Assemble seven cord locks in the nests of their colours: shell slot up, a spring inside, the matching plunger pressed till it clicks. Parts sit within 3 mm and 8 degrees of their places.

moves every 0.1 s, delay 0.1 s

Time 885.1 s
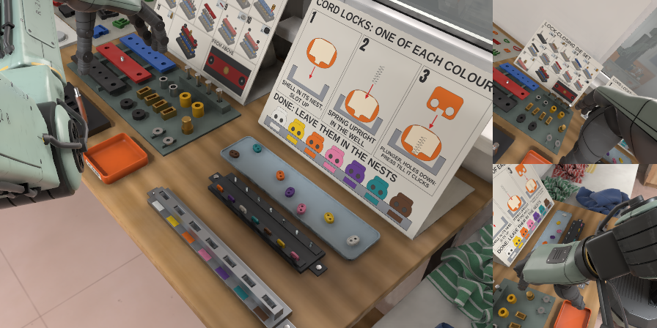C544 R441624449500600500576500565115t519487648i527625649m505626650r484626645e442592347

hold
Rm500498500
Ri497500500m500477498r500488501
Ri495500500m501448482r500451492
Ri493500499m502437455r502431465
Rm502456451r503443438
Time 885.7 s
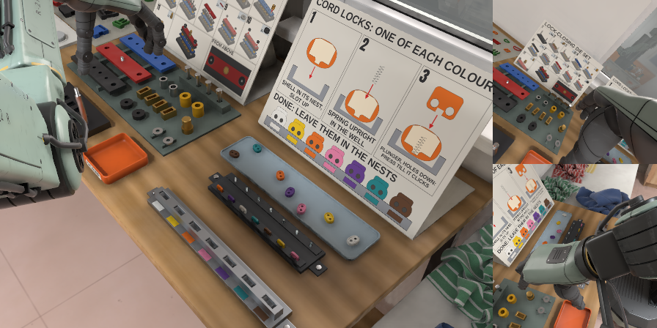C544 R441624449500600500576500565104t519487648i524625649m505596645r484605646e442592347

Rm502482466r504475447
Rm501496487
Rm500499492r500500492
hold
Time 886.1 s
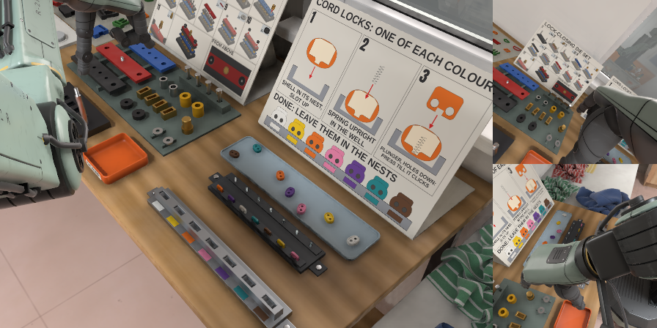C544 R441624449500600500576500565080t520487647i520621650m508553595r487548582e442592347

B498500504
B492500514
B484500527
R496499498 B477499539
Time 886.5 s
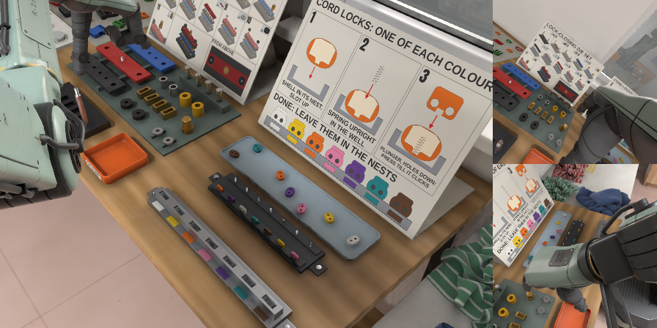C544 R437624448500600500575500566080t520487647i520621650m507552590r487548580e440592346

B471499549
B468498554
B466498557
B467498555
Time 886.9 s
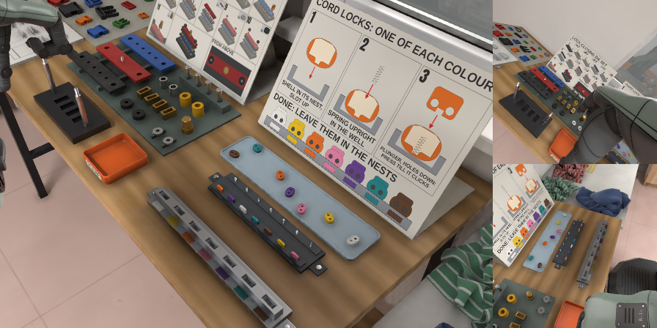C544 R403624437500600500565500576080t520487647i520621650m507552590r487548580e421592336

R501499500 B469499550
B474499544
B479499535
B487500523
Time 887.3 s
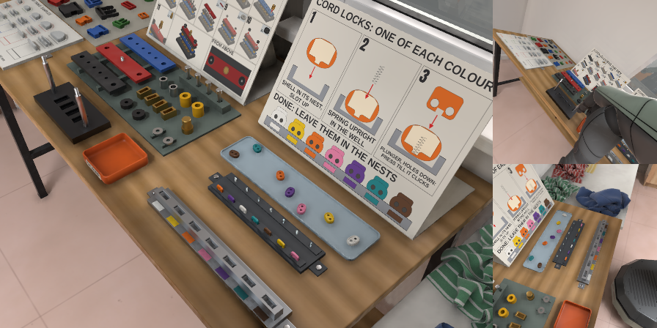C544 R368624419500600500553500585080t520487647i520621650m507552590r487548580e401592322

R503501502 B494500509
hold
R503501502
hold
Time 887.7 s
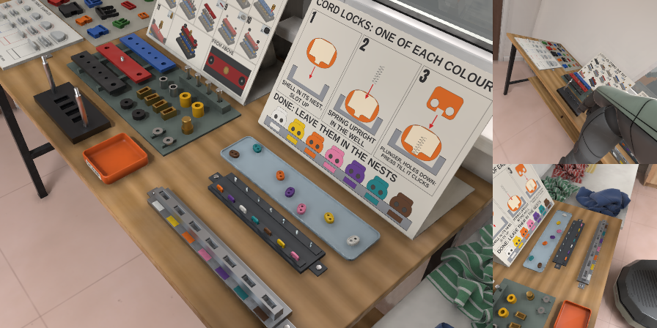C544 R359624413500600500549500587080t520487647i520621650m507552590r487548580e396592318

hold
hold
hold
hold
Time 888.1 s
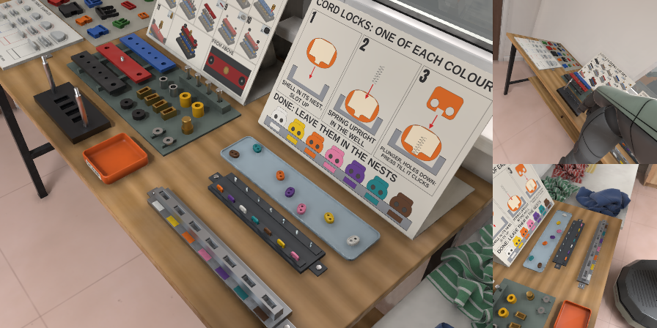C544 R360624413500600500549500587080t520487647i520621650m507552590r487548580e397592318

R518501498499501500500t500502500i500499500
R537501495498502499500t500505501i500496500
R549501494497503499500t500508501i500494500
R553501494497503500500t500509501i500494499
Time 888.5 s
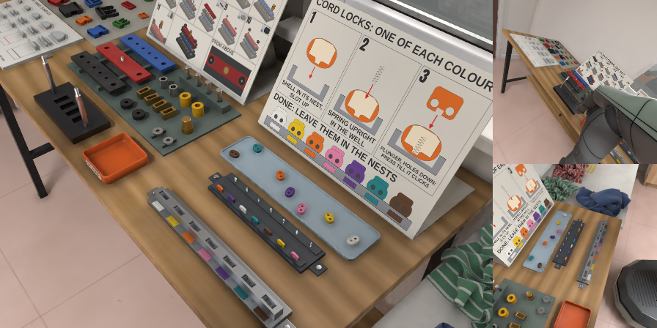C544 R367625412501600499550501586075t520490648i520615651m507552590r487548580e401595317

R555502494497503500500t500510500
R555502494497503499500t500510500
R554502494496503498500t500510500i500498499
R554502493496503498500t500509499i500494500
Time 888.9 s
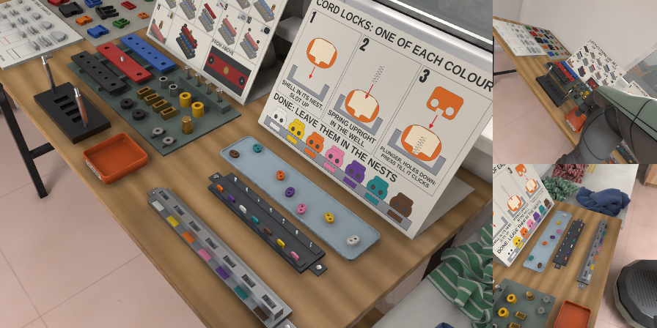C544 R391625410500600495554504584059t520502649i520609650m507552590r487548580e412601313

R555502494497503499500t500510493i500491495
R555502494497503499500t501511485i500489489
R555501494497503499500t501509484i501490485
R555501494497503499500t501506488i502492486
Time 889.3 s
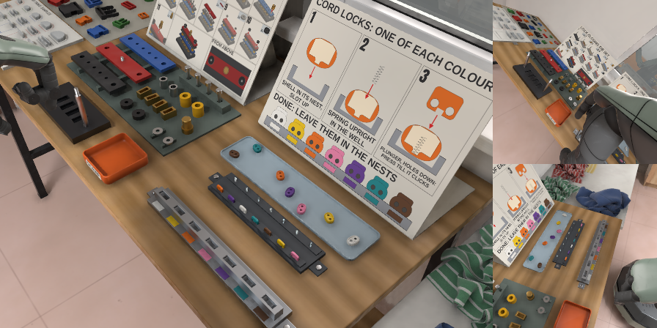C544 R415626407501599490558508581039t520517641i520597645m507552590r487548580e422604311

R554502493496503499500t501506494i502492492
R554502493496503499500t501508497i501491496
R555502494497503499500t501510499i501491499
R555502494497503499500
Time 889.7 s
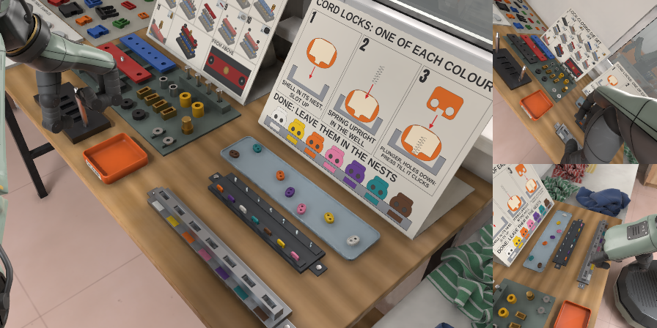C544 R439627403501599484561512578024t522526629i522585631m507552590r487548580e431605310

R555501494497503499500i500496500
R554501494497502499500t500499500i500498500
R555502494497502499500t500500499
R555502493497503499500
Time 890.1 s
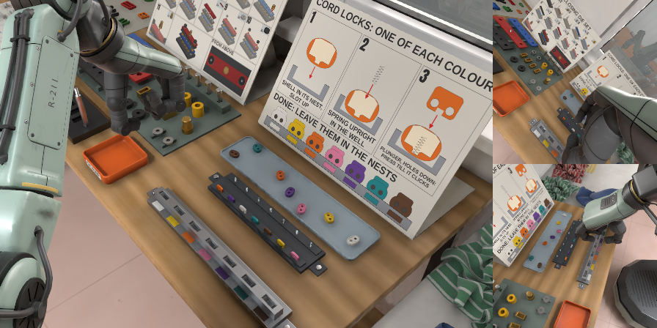C544 R461627401501598480564515575013t522533629i523579631m507552590r487548580e440605310

R555501493497503499500i500497499m500500499r500500499
R554501494497503499500t500500501i500499500m501500500r499500500
R554502494497503499500t500501500r499500500
R555502494497503499500t500502500r500500501
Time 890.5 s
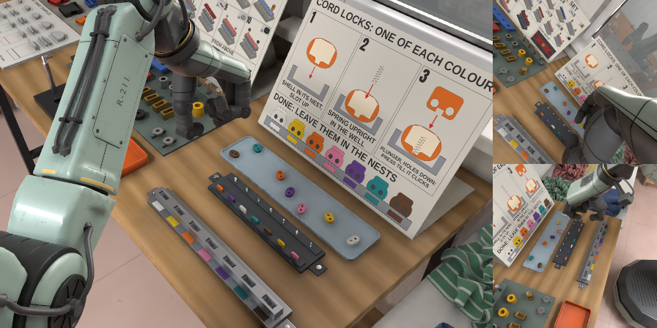C544 R488628397500597475568519571012t522533628i523577630m508552589r487548579e449603313

R555501494498502499500r501500500
R554501493498502499500m499500500
R554502493497503499500
R555501494497503499500
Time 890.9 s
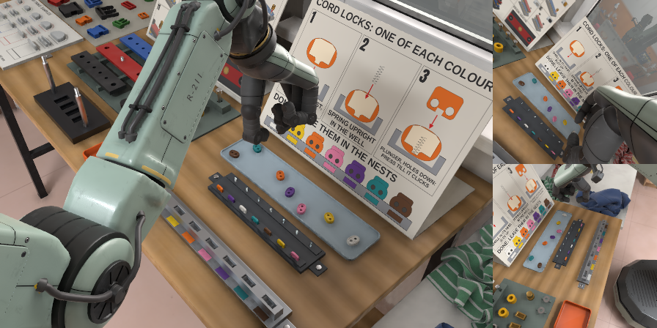C544 R512629394499595470570522568011t522535628i523578631m508552590r487548580e460599316

R555501494497502500500
R554502494498502499500
R548502494498502499500
R539501495499502499500
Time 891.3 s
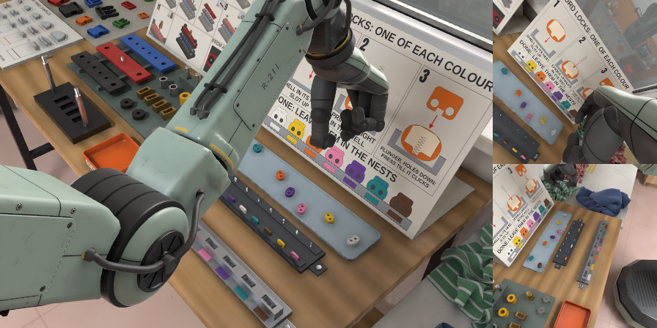C544 R536630391497594465573525564011t522535628i523578631m508552590r487548580e473591320

R522499498500501499500
hold
R499500501
hold
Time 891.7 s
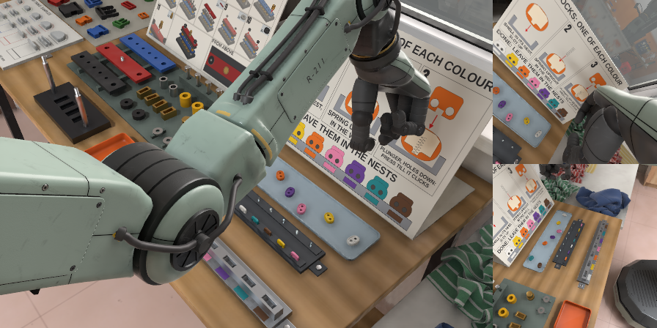C544 R548630390497593464574526562011t522535628i523578631m508552590r487548580e479586322

hold
R500503500e500503500
R500509500e500508500
R499515500e500515500
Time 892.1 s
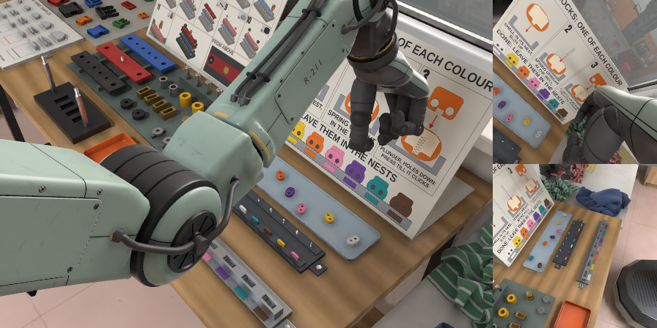C544 R547631390497593464574526562011t522535628i523578631m508552590r487548580e479587322

R499520500e500519500
R500524500e500520500
R501524500e500520500
R500521500e500520500
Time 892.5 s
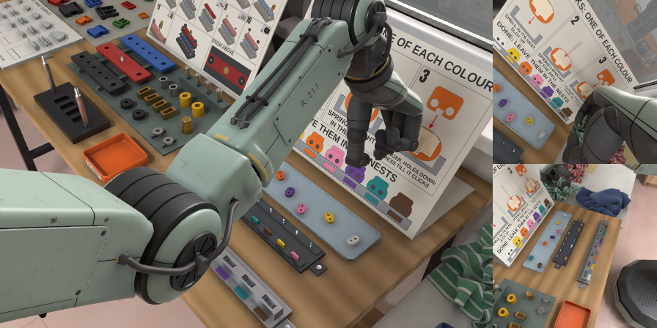C544 R547639390497593464574526562011t522535628i523578631m508552590r487548580e478594321

R500517500e500519501
R500517500e500519501
R500519500e500520501
R500521500e500520500
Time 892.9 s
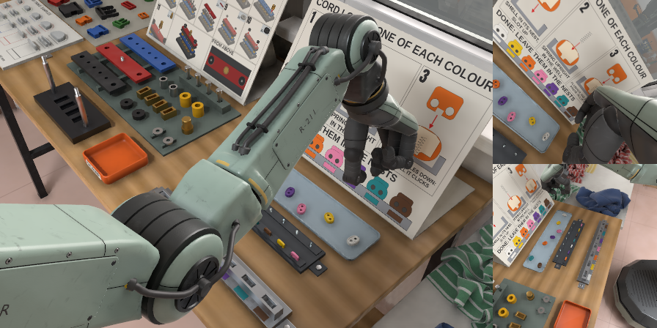C544 R547648390497593464574526562011t522535628i523578631m508552590r487548580e478603321

R500520500e500519500
R500517500e500518501
R500517500e500519501
R500519500e500520501
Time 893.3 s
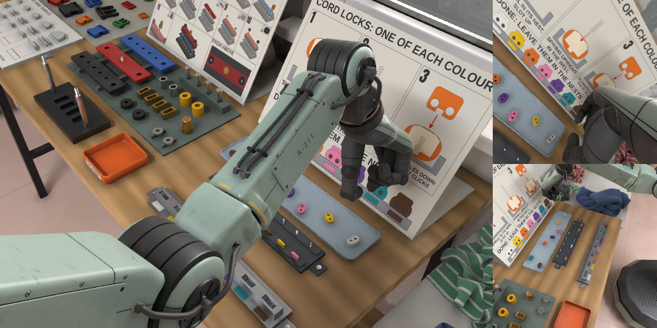C544 R547657390497593464574526562011t522535628i523578631m508552590r487548580e478611321

R500520500e500520500
R500520500e500520500
R500520500e500520500
R500519500e500520500
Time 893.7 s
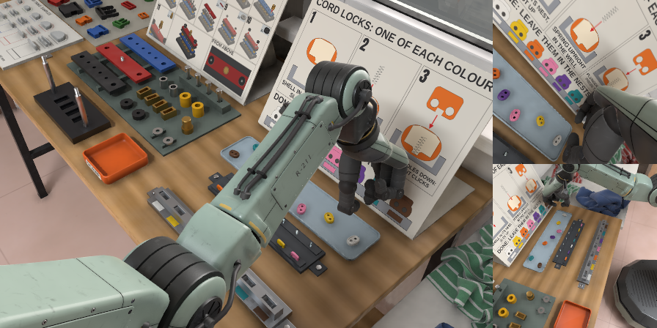C544 R547665390497593464574526562011t522535628i523578631m508552590r487548580e478620321

R500516500e500519501
R500511500e501516501
Re501508501
hold
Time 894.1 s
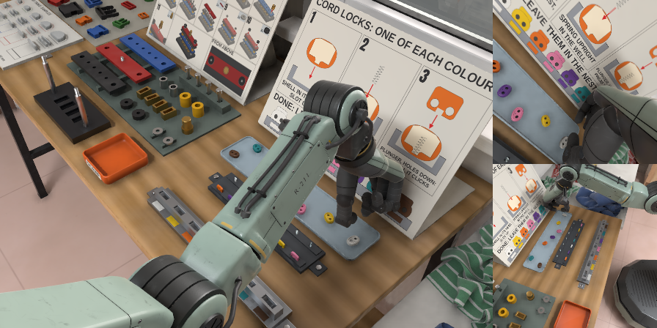C544 R547672390497593464574526562011t522535628i523578631m508552590r487548580e479628322

hold
hold
hold
R500490500
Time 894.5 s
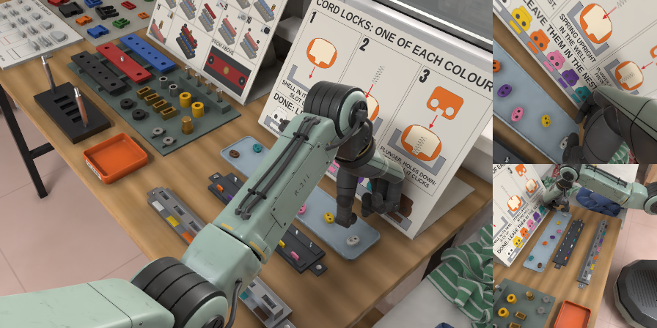C544 R547672390497593464574526562011t522535628i523578631m508552590r487548580e479629322

R499478500
R496464503500498498500
R490459508499496496500
R477466519498491492500
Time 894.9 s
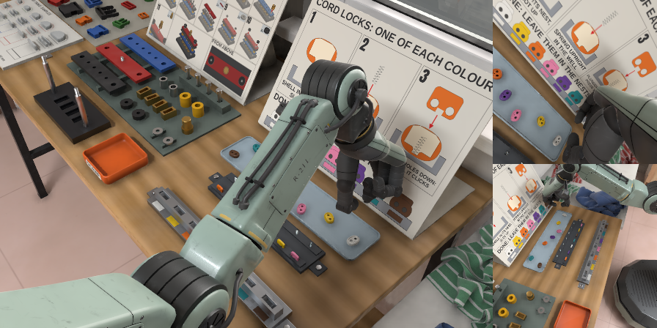C544 R546661391500594465573524564011t522535628i523578631m508552590r487548580e479628323

R464479529498485487500
R456493533498483483500
R455505533499483482500
R460520530500485484500
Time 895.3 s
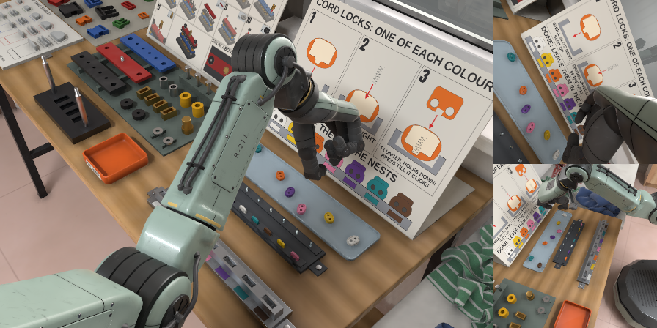C544 R532653403527590466562511578011t522535628i523578631m508552590r487548580e468630327

R468533525501488487500
R479543515501492492500
R489545507501496496500
R497537502501498498500
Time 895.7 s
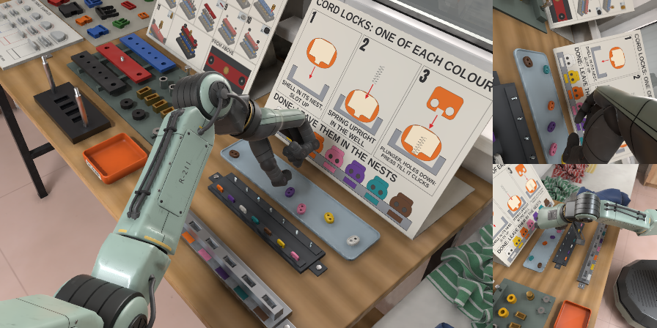C544 R521668412546584471550502586011t522535628i523578631m508552590r487548580e455638323

R500526500
R500514500
hold
R500500500
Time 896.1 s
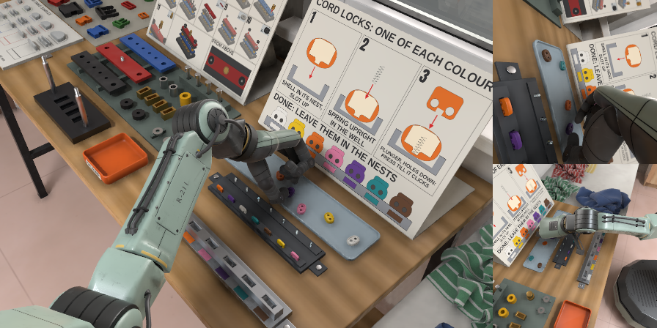C544 R520677413548584472549501587011t522535628i523578631m508552590r487548580e454640320

hold
R500501500
R500505500
R500509500501500500500
R500507500
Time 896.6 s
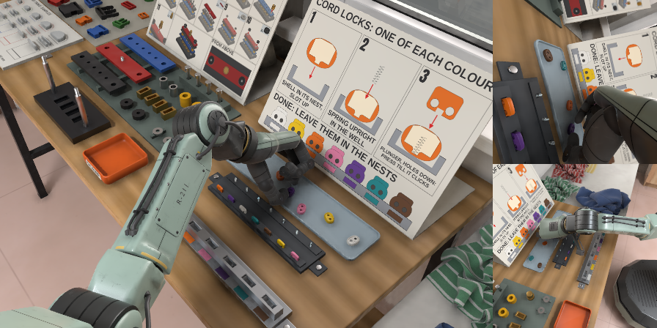C544 R520679413548584473549500587011t522535628i523578631m508552590r487548580e454640320

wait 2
Rt500501500i500498500
Rt500504500i501495500
hold
Rt500503500i501495500
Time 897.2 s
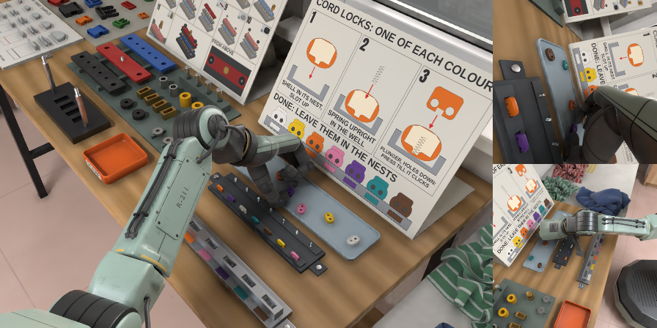C544 R520680413548584474549499587009t522536628i524576630m508552590r487548580e454640319

Rt500498500i499500500
Rt500499499i500499499m500500498r500500499
Rm500500497r500500497
R500501500t500501500i500498500m500500496r500500496
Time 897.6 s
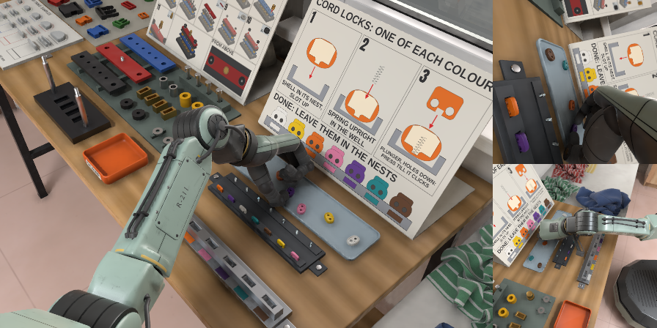C544 R520680413548584474549499587007t522537628i524574630m508552589r487548579e454640319

hold
Rm500500497r500501498
hold
R500500500500501501500t500502499
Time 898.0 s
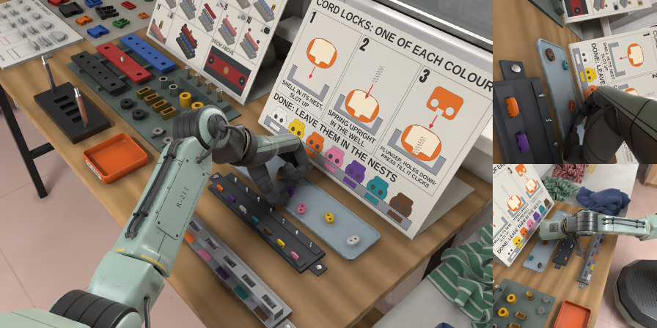C544 R520680413548584474549499587006t522537629i524573630m508552584r487549575e454640319

R499493498500502502500
R498486496502505504500i500498499r500500499
R495486490507514509500
R493490483511522514500
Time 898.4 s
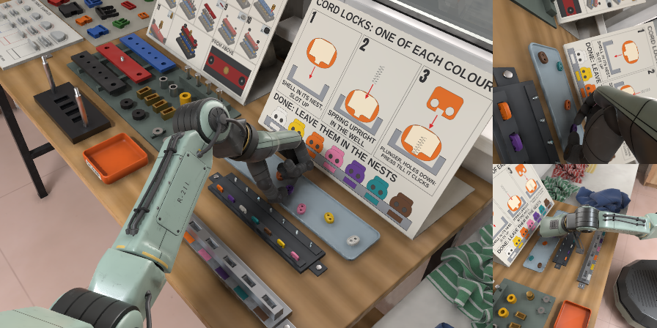C544 R519676412541587473555500584006t522537628i524573630m508552584r487549574e454640320

R492493479514526515500
R491495477515527515500
R489496477516527514500
R489495477518527512500
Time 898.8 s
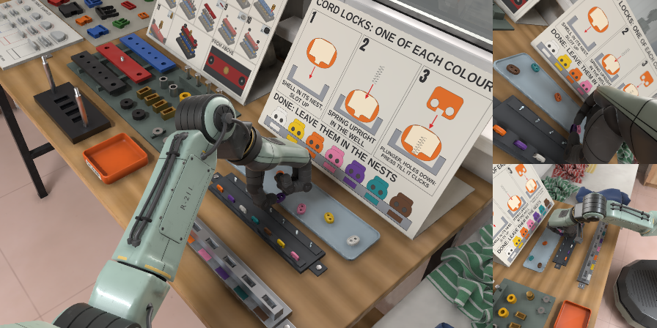C544 R514674403512598484582499557006t522537628i524573630m508552584r487549574e455642316

R489496475519527509500
R488497475519526507500
R487497476520526505500
R486497476521527503500
